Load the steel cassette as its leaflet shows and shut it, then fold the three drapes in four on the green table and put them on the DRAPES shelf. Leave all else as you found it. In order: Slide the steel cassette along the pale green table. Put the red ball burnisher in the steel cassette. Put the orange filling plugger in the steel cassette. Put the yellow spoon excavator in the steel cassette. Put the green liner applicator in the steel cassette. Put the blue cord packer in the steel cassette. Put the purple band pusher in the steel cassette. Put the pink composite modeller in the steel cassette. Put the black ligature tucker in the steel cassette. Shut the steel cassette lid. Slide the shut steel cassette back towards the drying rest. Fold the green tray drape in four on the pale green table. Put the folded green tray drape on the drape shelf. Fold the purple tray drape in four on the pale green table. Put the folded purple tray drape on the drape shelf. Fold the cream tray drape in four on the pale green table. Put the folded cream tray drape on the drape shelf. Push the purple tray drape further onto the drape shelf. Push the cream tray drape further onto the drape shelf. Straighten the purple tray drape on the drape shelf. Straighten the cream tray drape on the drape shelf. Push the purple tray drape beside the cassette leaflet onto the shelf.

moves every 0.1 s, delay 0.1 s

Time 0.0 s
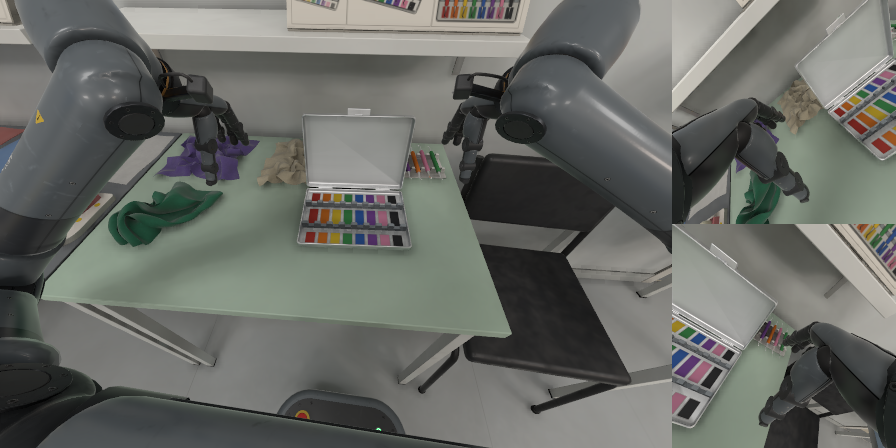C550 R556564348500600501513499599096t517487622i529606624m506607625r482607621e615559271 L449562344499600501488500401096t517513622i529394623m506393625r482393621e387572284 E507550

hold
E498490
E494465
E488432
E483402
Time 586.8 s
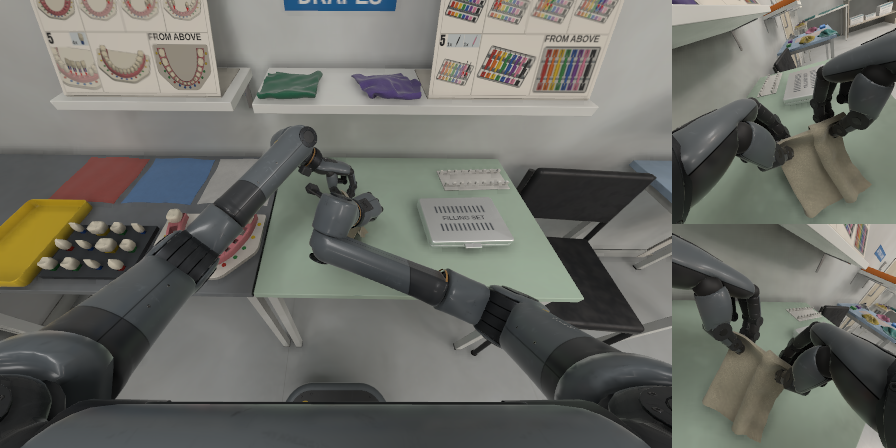C552 R514628359493595531582487556000t518541622i525559624m506556624r486543557e572605282 L504629378522595477410511457000t518461623i524443624m506444624r486457557e435590300 E500552

R501490501500498500500 L500490499500498500500
R502486501501496500500 L499486499500496500500
R502482501500494500500e510493504 L498482498500495500500
R502477501500492500500e513491505 L497478497500492499500
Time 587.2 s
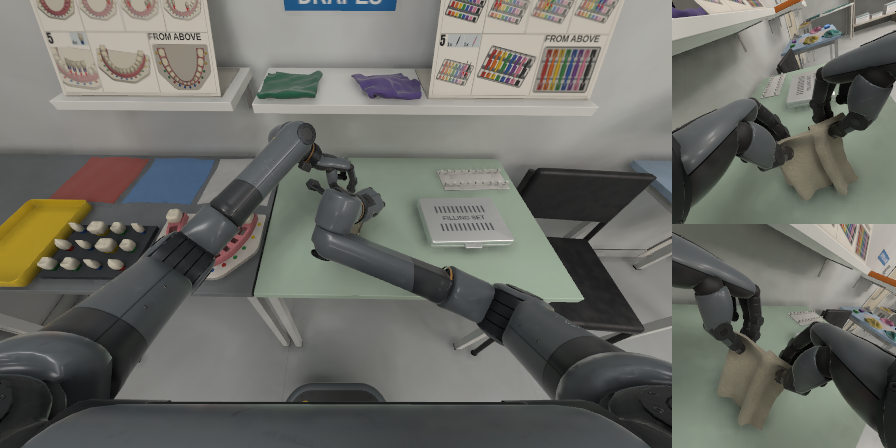C552 R515624360492595531579487560000t518541622i525559624m506556624r486543557e573604283 L504624378523595478412511453000t518461623i524443624m506444624r486457557e433590299 E500552

R504475502500489500500 L496475497500488499500
R504476503500486500500 L496476496500486500500t500494498i500504499m500503499
R505480504500485500500 L496481497500486500500t500493498i500505499m500504499
R507487506501485500500 L498487498501486499500t501491497m500505498
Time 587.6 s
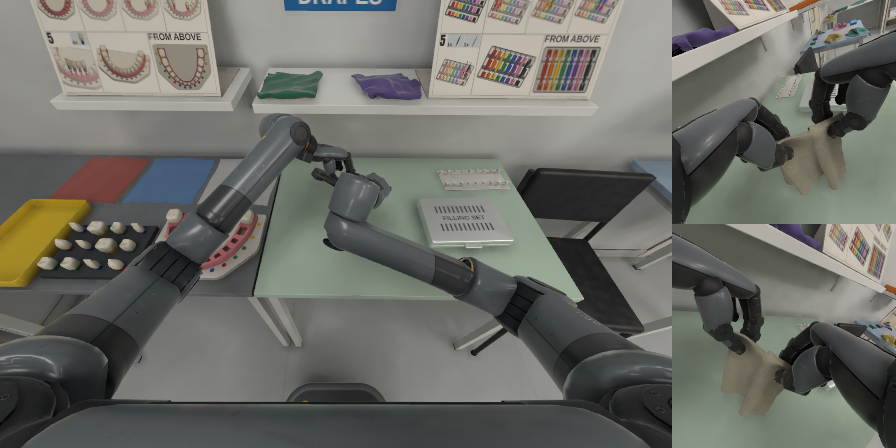C552 R516614361487595529567487573000t518541622i525559624m506556624r486543557e579600284 L502614377527595483422511438000t518460623i524443624m506445624r486457557e427592296 E500552

R508493508502485499500 L500492499502485499500t501489496i499507498
R508497509503486499500 L501497500502485499500t501487495i499508497m500506497
R508499509503486499500e523490493 L501498500503486498500t501486495
R508499509503485499500 L502498500503486498500
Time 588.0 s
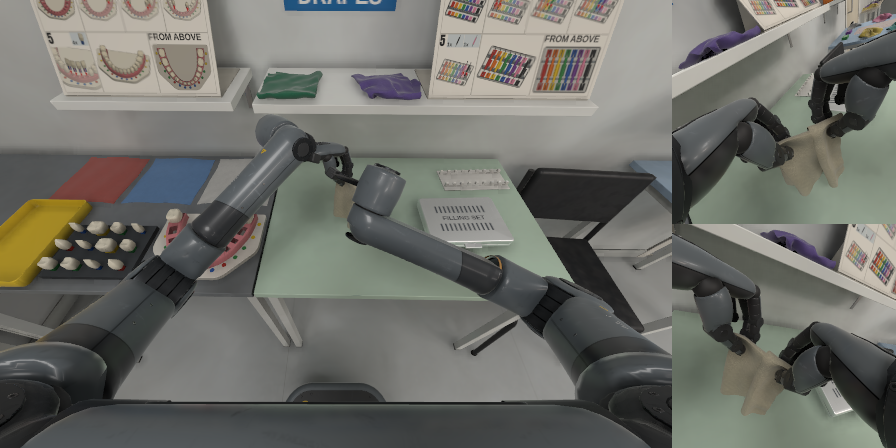C552 R519611364482594528549484585000t518541622i525558624m506556623r486543557e588597282 L502611377531595493438514423000t518461623i524443624m506445624r486457557e425596292 E500552

R508499509504485499500 L503499499503486499500t500491497i500505498m500504498
R508499510504486499500 L503499499503485499500t500493498i500504499m500503499
R508499510503486499500 L503499500503485498500t500494498
R507499510503486499500 L503499500503486498500t500492497i500505498
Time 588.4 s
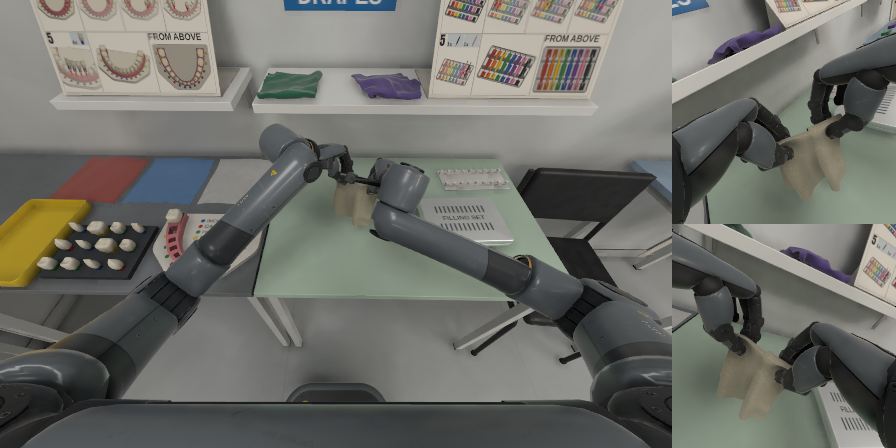C552 R522610369478593529529478593000t518541622i525558624m506556623r486543557e597593279 L503610377534594504457520412000t518461623i524443625m506445624r486457557e425602287 E500552

R507499510503486499500 L503499499503486499500t501490497i499506498m500505498
R507499511503485499500 L504499499503485499500t501489496
R507498510503486499500 L503500499503486499500
R505498509503488499500 L504499499503488499500t501488496i499507498
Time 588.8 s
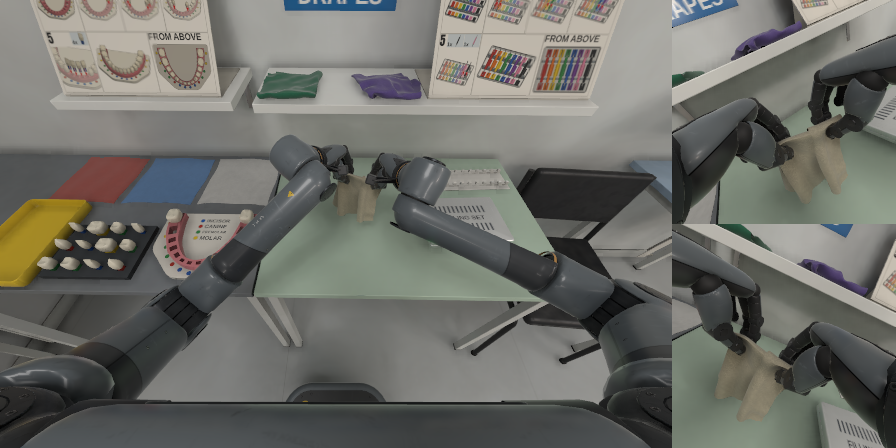C552 R525610373474592527507474596000t518541622i525558624m506556623r486543557e603588276 L505610377534593516478524406000t518461623i524443625m506445624r486457557e430606283 E500552

R504498507502490500500 L503499499502490499500t500491497i500506498m500504498e507504495
R503499506502493500500 L502499500502493499500t500494498i500504499m500503499
R502499504501496500500 L502500500501495499500
R501500501501498500500
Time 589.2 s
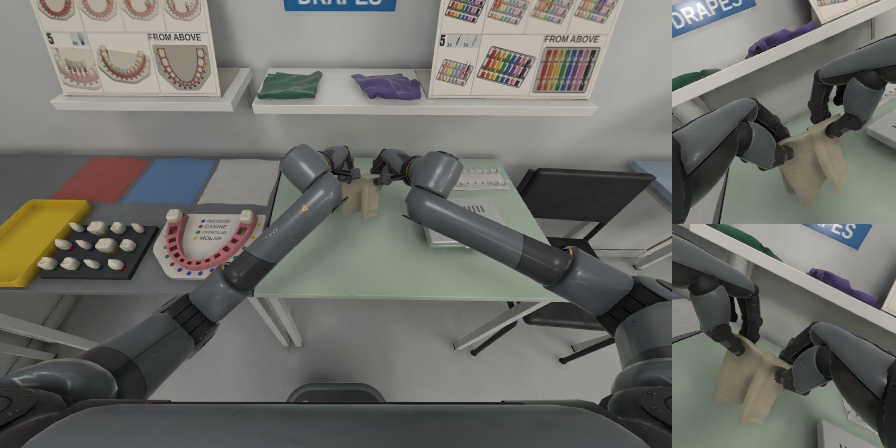C552 R527609376471592527494470595000t518541622i525558624m506556623r486543557e606584276 L506610377533592523491528404000t517461623i524443625m506445624r486457557e433609280 E500552

hold
R500500500500500500500 L499500500
R499500500
hold
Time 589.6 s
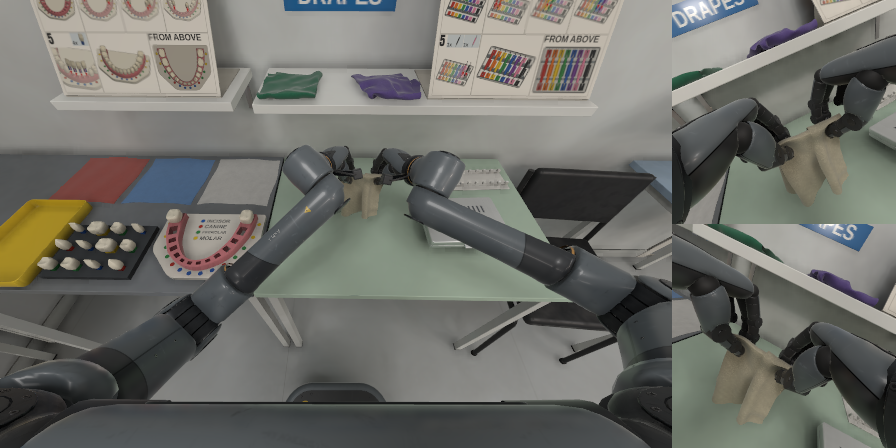C552 R527609376471592527493470595000t518541622i525558624m506556623r486543557e607584276 L506610377533592524492528404000t517461623i524443625m506446624r486457557e434609280 E500552

hold
hold
R499501500
hold
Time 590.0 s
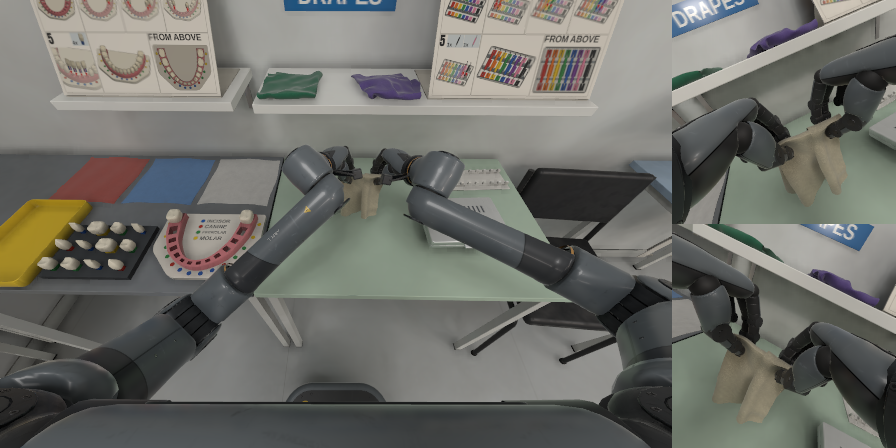C552 R527609376471592527493470595000t518541622i525558624m506556623r486543557e606584276 L506610377533592524492528404000t517461623i524443625m506446624r486457557e434609280 E500552

hold
hold
hold
hold
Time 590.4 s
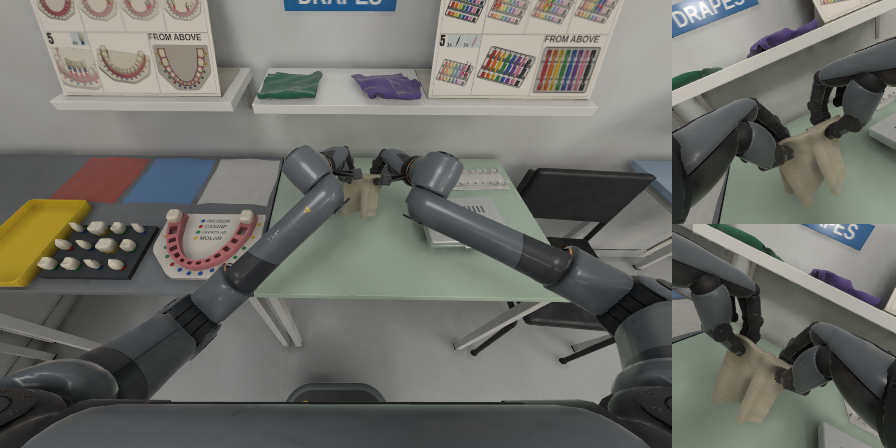C552 R526610376471592527493470595000t518541622i525558624m506556623r486543557e606584276 L506610377533592524492528404000t517461623i524443625m506446624r486457557e434609280 E500552

hold
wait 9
R500500499 L500500500501500500500
R500503499 L500504499502500501500
R500507499501500499500 L500509498502500501500
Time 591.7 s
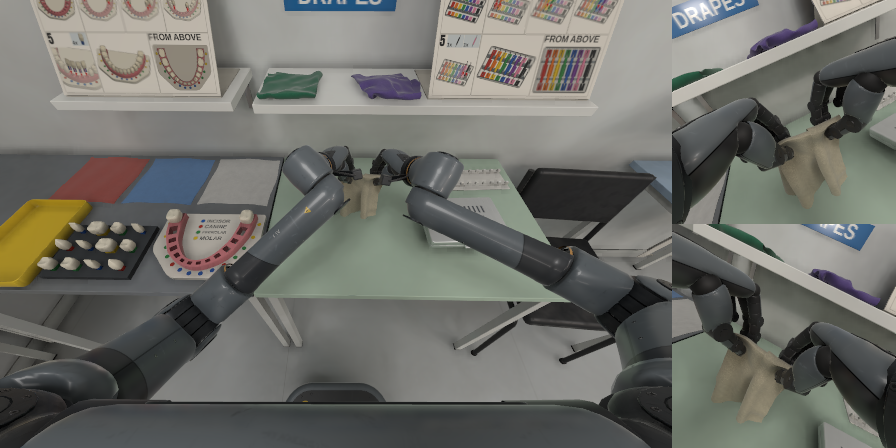C552 R526610376471592527493470595000t518541622i525558624m506556623r486543557e606584276 L506610377532591525492529405000t517461623i524443625m506446624r486457557e434609280 E500552

R500512498502499499500 L499513498502500500500
R500516497504499500500e500509492 L499517498504500500500
R500520495505500500500e499514488 L500521495505500500500
R500523491506500500500e497518484 L500524492505500499500
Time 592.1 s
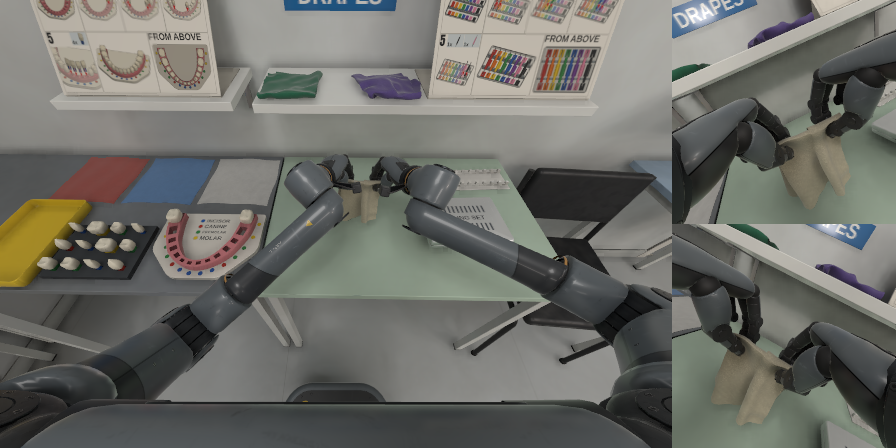C552 R527615376471591530492466594000t518541622i525558624m506556623r486543557e606586274 L506616376532590529492533406000t517461623i524443625m506446624r486457557e433611276 E500552

R499523486506500500500 L500523488506499499500
R499521482505500500500 L500521484506499500500
R499519480505500500500 L500518480505500500500
R500518480506500500500 L499517479505500499500
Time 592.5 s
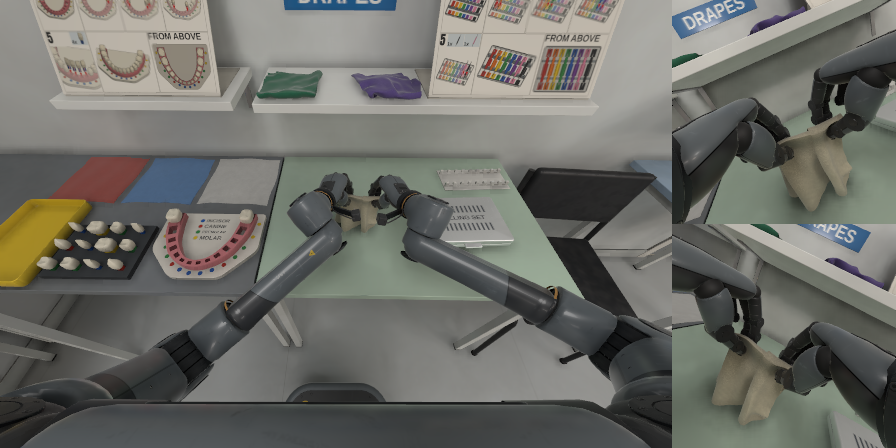C552 R527625370472588538492459591000t518541622i525558624m506556623r486543557e605594265 L505626371532588536492541409000t517461623i524443625m506446624r486457557e432616266 E500552

R499518479506499500500 L499518480505500499500
R499517479505500500500 L500518480505500499500t500492497i500505498m500504498
R499517479505500500500 L500517480505500499500t500494498m500503498
R499518479504500500500 L499517480505500500500m500503499
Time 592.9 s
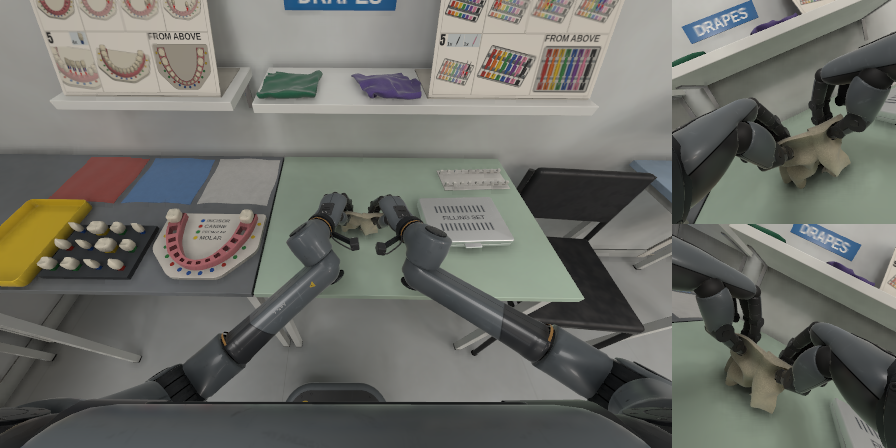C552 R526632361472585545492451587000t518541622i525558624m506556623r486543557e603602253 L505633362533584543493547412000t517461623i524444625m506446624r486457557e432620254 E500552

R500518479504500500500 L499517479505500500500i500504499
R500517479504500500500e490510469 L500517479504500499500e503502472
R500516478504500500500 L500518479503500499500e498500477
R499516479504500500500 L499517480503500500500e497500479
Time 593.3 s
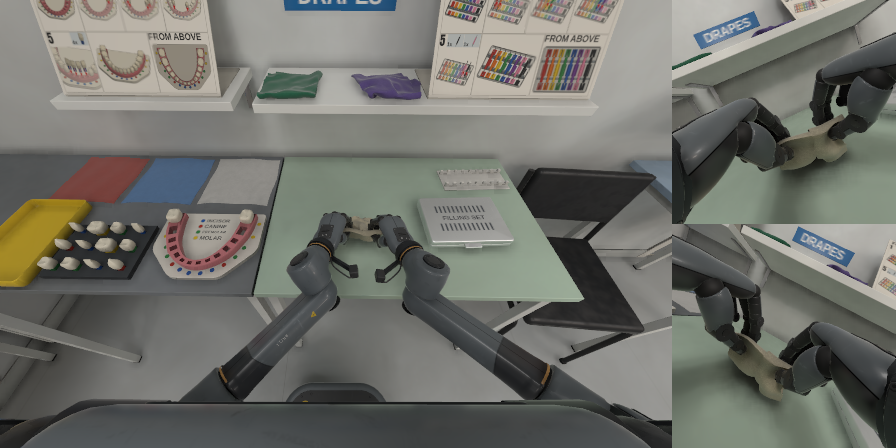C552 R527640352473582550492446584000t518541622i525558624m506556623r486543557e598608239 L505641353533581548493553416000t517461623i524444625m506446624r486457557e433622241 E500552

R499516480503500500500 L499517480504500500500t500492498e501500476
R499516479503500500500 L499517480504500500500t500493498e501499477
R499514482503499500500 L500514482503500499500m500503498e498498483
R499512485502499500500 L500512485502500499500e498498487
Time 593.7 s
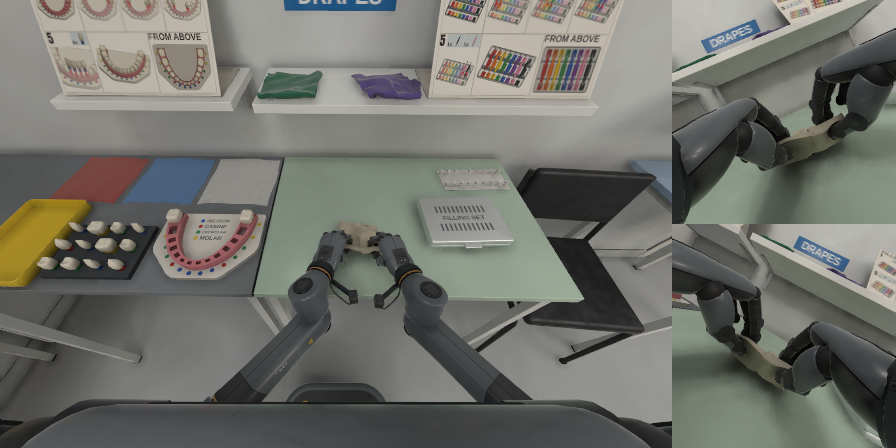C552 R526647343473580554492442581000t518541622i525558624m506556623r486543557e589613224 L505648344533578552493558419000t517461623i524444625m506446625r486457557e433622231 E500552

R499509489502500500500 L500509490e501499489
R500507493 L499507493501500500500m500503499
R501504496 L499503496
hold
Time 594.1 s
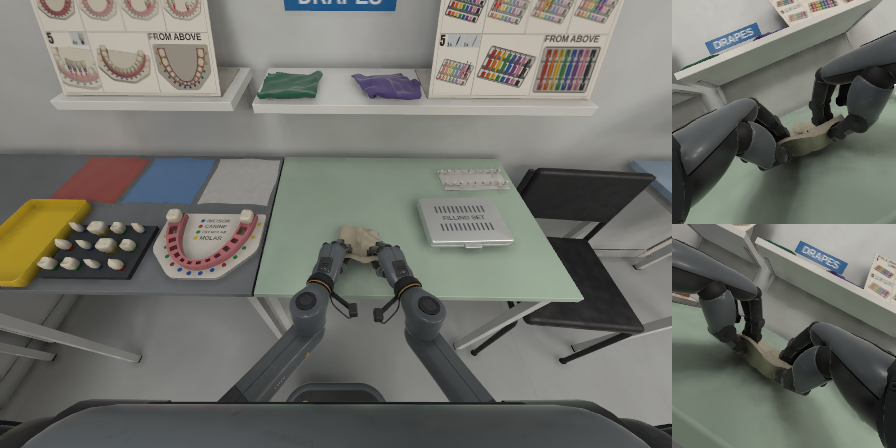C552 R527651339473578556491440580000t518541622i525558624m506556623r486543557e578615213 L505652340533577554493559420000t517461623i524444625m506445624r486457557e433622226 E500552

L501500501
hold
hold
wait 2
R500499500
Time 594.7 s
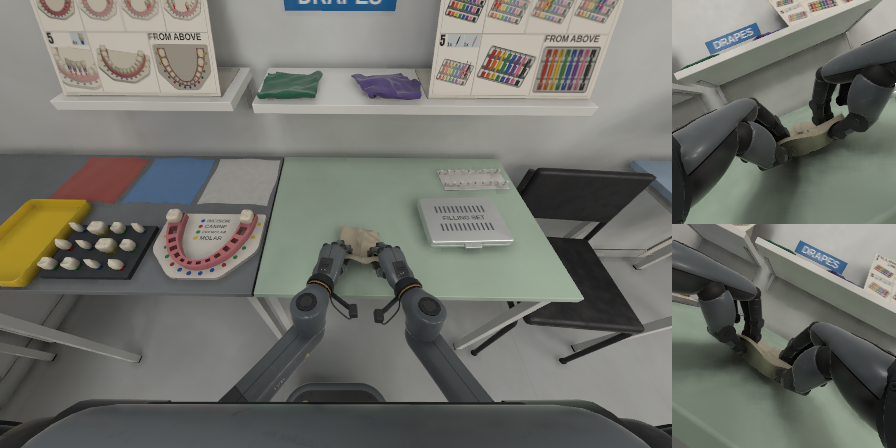C552 R527651338473578556491440580000t518541622i525558624m506556623r486543557e577615213 L505652340533577554493559420000t517461623i524444625m506445624r486457557e433621226 E500552

hold
hold
hold
R499495503 L500494502e497500504
